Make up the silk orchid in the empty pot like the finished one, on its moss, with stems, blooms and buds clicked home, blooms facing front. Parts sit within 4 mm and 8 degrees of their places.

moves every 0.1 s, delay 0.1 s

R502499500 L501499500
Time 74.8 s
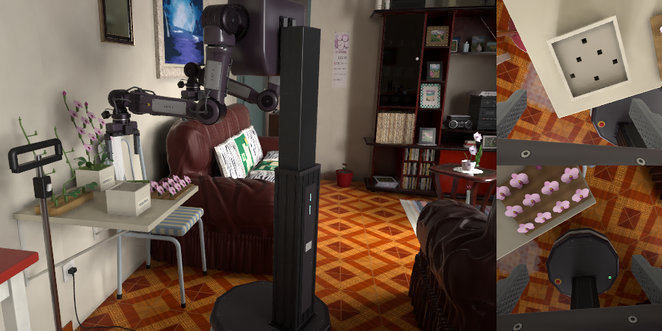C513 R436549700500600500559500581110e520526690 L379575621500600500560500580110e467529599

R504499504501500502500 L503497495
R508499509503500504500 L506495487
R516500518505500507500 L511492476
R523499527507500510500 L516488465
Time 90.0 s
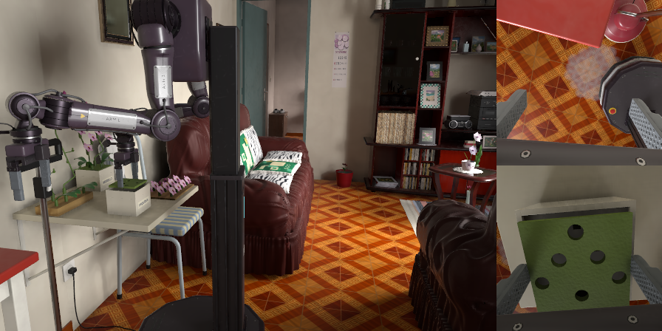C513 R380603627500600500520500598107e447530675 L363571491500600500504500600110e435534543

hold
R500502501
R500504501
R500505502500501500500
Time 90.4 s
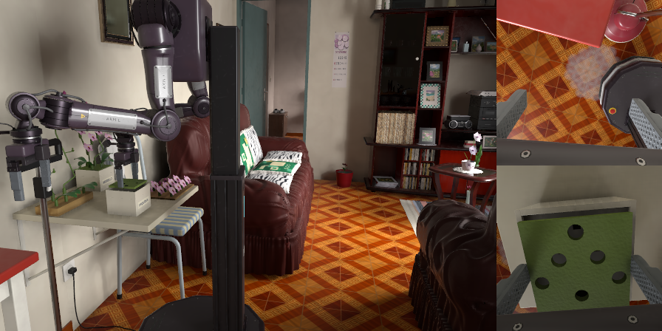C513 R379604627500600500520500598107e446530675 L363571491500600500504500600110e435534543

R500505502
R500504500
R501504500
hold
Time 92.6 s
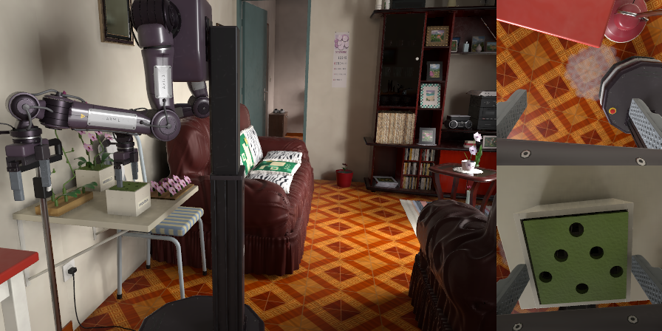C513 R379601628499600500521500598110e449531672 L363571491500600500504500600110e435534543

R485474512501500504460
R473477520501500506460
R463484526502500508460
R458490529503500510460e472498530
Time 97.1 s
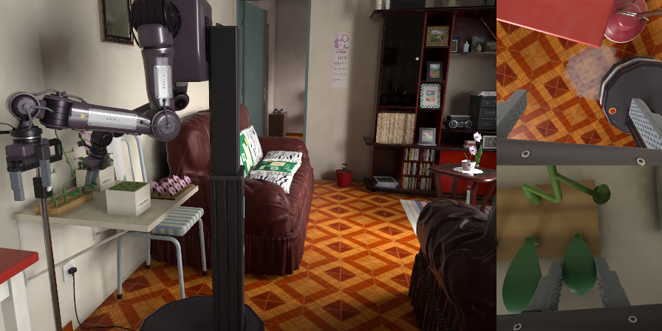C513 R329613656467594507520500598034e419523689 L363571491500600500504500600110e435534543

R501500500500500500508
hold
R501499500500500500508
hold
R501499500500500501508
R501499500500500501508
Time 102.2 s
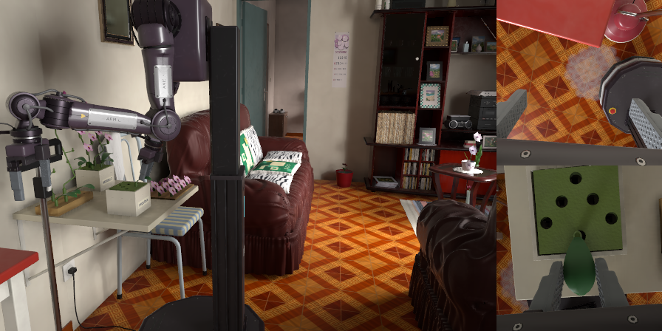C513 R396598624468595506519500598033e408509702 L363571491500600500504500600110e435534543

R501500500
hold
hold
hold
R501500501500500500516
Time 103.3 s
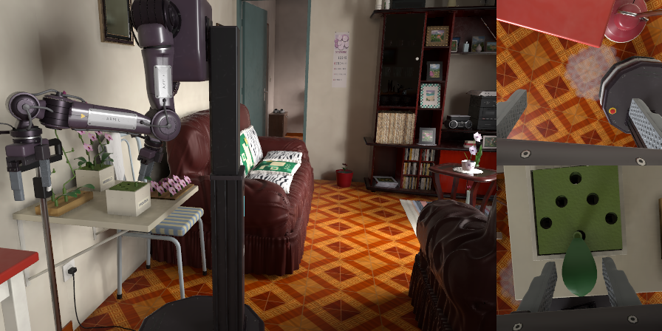C513 R396598624469595506519500598049e408510702 L363571491500600500504500600110e435534543

hold
R503491500
R506483499
R506477500
R503473501
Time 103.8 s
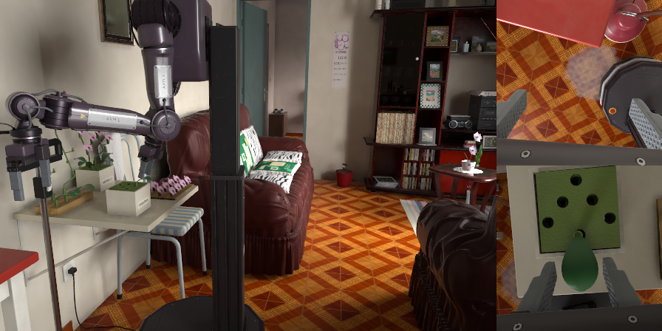C513 R397593623469595506519500598049e411509704 L363571491500600500504500600110e435534543

R488475504
R471480507
R460487511500500501500
R454493513e546515490
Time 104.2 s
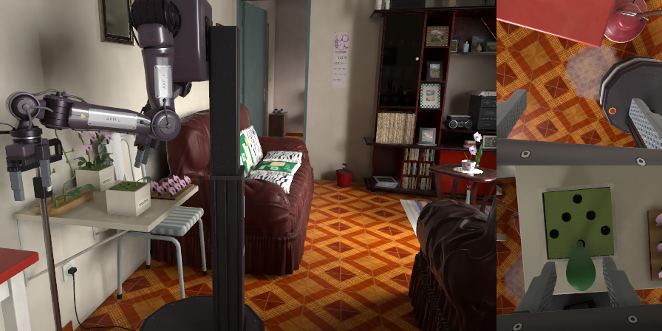C513 R389583625469595506519500598049e428512707 L363571491500600500504500600110e435534543

R449498514e541521479
R447502515500501502500e526523471
R446504515e509522469
R446507515e496519470
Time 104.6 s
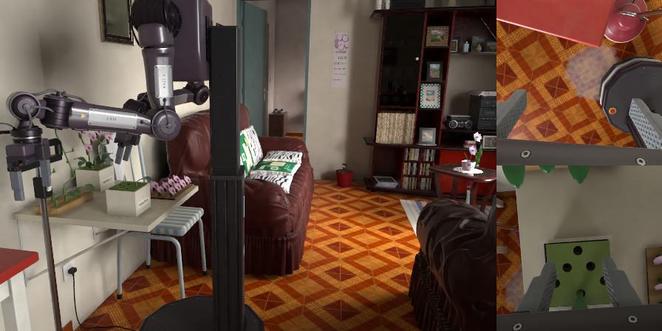C513 R367583632468594506519500598049e442522695 L363571491500600500504500600110e435534543

R447510514500501501500e483515474
R449513513e474511480
R454519512e471506487
R461526510e470501492
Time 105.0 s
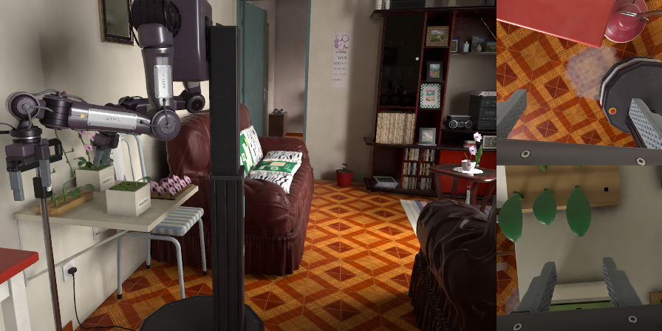C513 R344589638467594506520500598049e432527685 L363571491500600500504500600110e435534543

R474525507501500501500e476499496
R486520504
R495512501
R500504500
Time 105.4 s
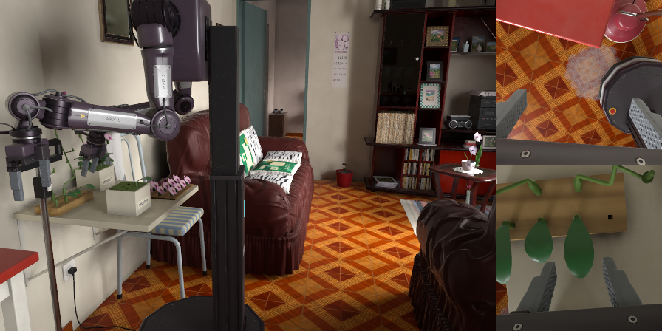C513 R333600640467594507520499598049e425527684 L363571491500600500504500600110e435534543

hold
hold
hold
Re493496505
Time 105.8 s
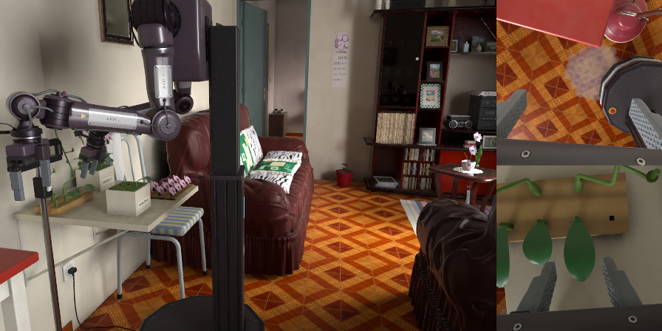C513 R333600640467594507520499598049e425527684 L363571491500600500504500600110e435534543

Re485491512
R500499501e479488515
Re478487515
R500499500499500500500e477485513
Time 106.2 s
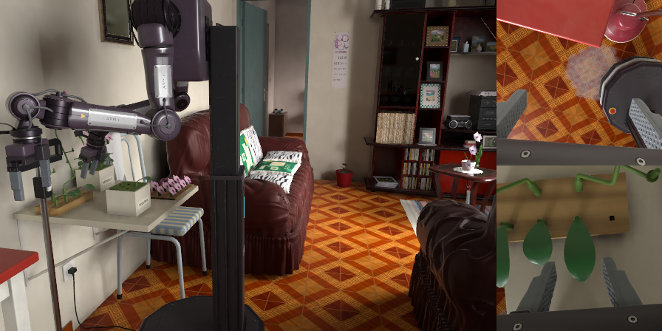C513 R333600640466594507520499598049e417522690 L363571491500600500504500600110e435534543

Re476484512
Re475483510
Re475482508
Re475481507
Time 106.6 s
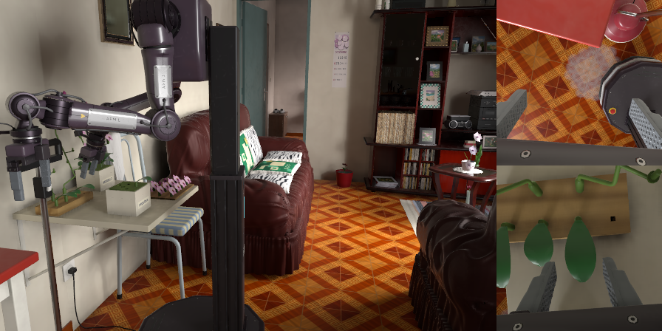C513 R333600640466594507520500598049e406514695 L363571491500600500504500600110e435534543

Re475481505
Re475480503
Re475479501
Re476479499
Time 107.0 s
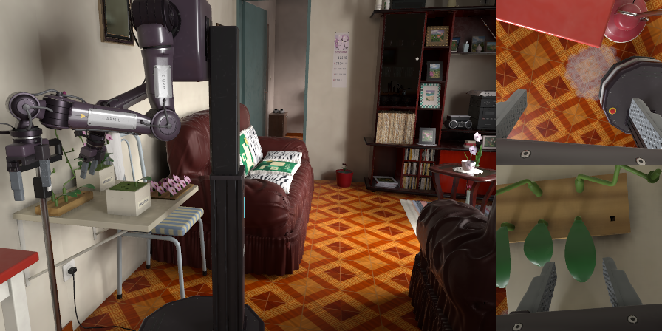C513 R333600640466594507520500598049e396505697 L363571491500600500504500600110e435534543

Re476478497
Re476478495
Re476478493
R502500499500500500500e477478491
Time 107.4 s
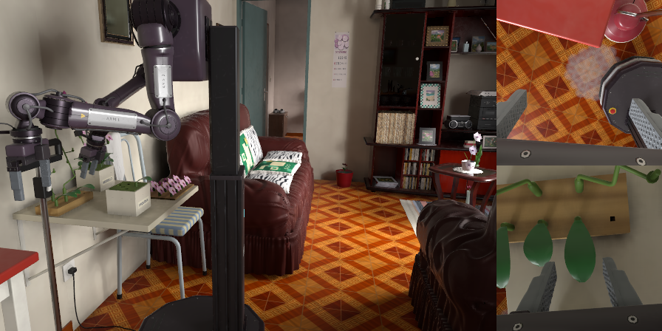C513 R333600640466594507520500598049e385495696 L363571491500600500504500600110e435534543

R502499500e485485493
hold
hold
R499506501
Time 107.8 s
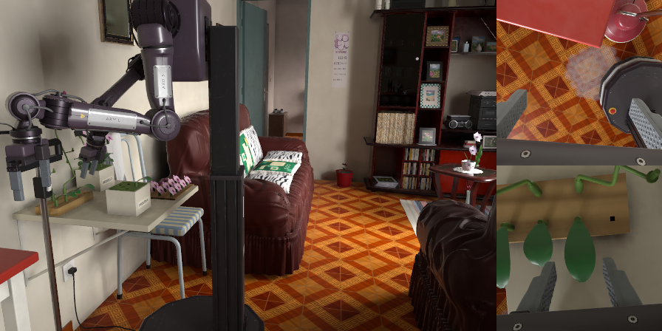C513 R333600640466594507520500598049e382491695 L363571491500600500504500600110e435534543

R497512502
R495515502
R495516501
R496515501
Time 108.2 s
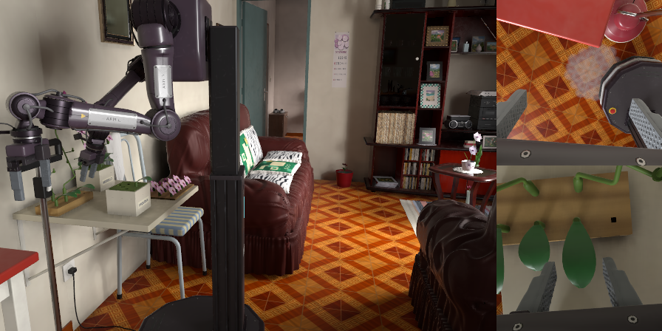C513 R331605641467594507520500598049e381494692 L363571491500600500504500600110e435534543

R497512501
R497509501
R498508501
hold
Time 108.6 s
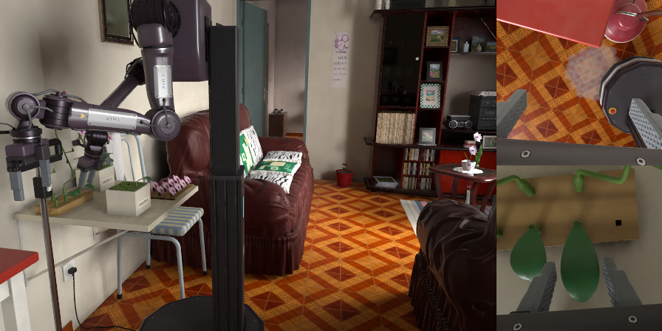C513 R330611641466594507520500598049e381497689 L363571491500600500504500600110e435534543

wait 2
R501499501500500500497
R501500501500500500496
R500500500
hold
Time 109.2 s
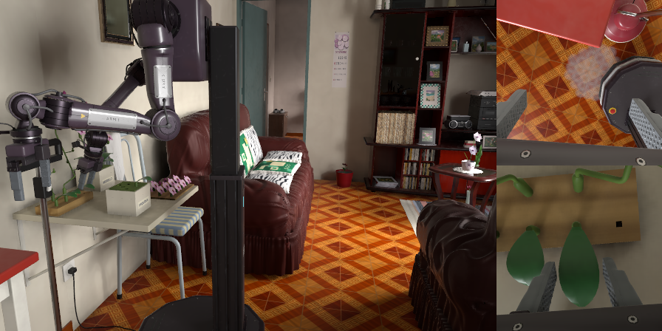C513 R329612641467594507520500598049e381497689 L363571491500600500504500600110e435534543

R501499500
R501499500500500500497
hold
R501499500500500500497
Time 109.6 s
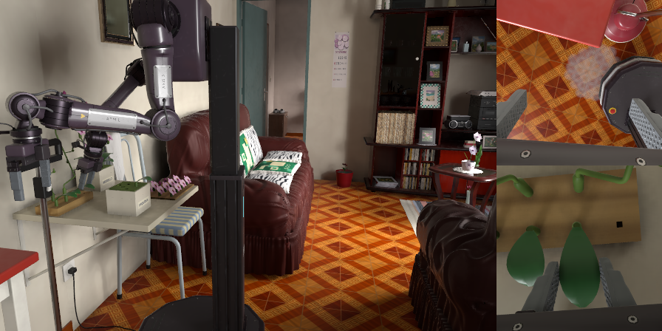C513 R329612641467594507520500598042e381497689 L363571491500600500504500600110e435534543

hold
R501499500500500500497
hold
R501499501500500500497
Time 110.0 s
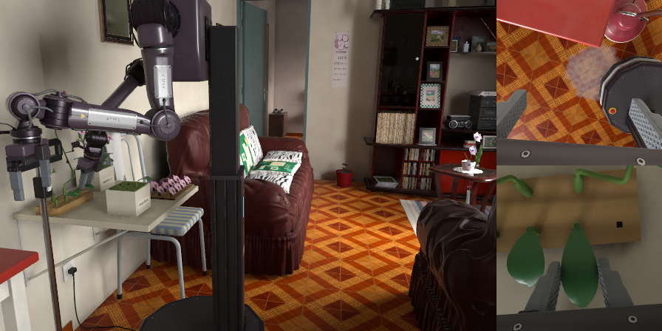C513 R329612641467594507520500598038e381497689 L363571491500600500504500600110e435534543

hold
hold
R501499500500500501497
hold
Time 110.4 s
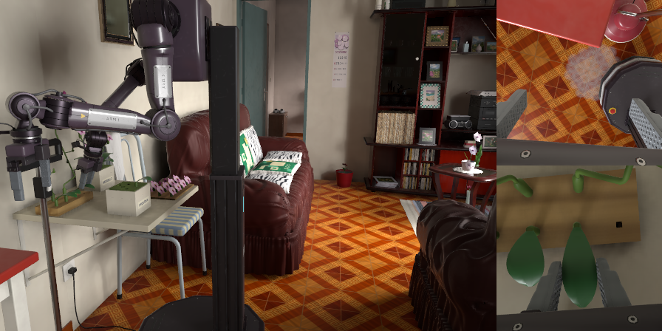C513 R329612641467594507520500598035e381497689 L363571491500600500504500600110e435534543

hold
hold
R501492500500500500497e497494501
R501484500500500500508e497491505
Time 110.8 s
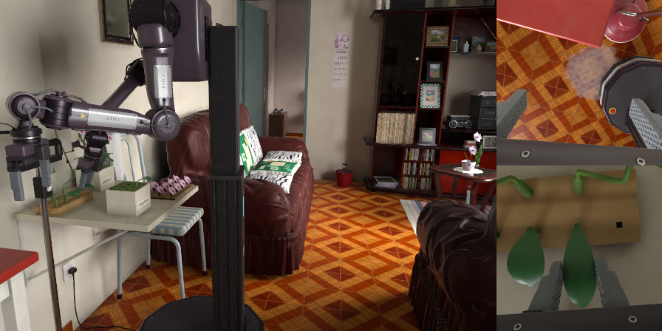C513 R329610641466594507520500598033e381496689 L363571491500600500504500600110e435534543

R502479501e498490508
R504476502500498500508e500488512
R513469501500487500500e504480522
R525466502500476499500e509472531
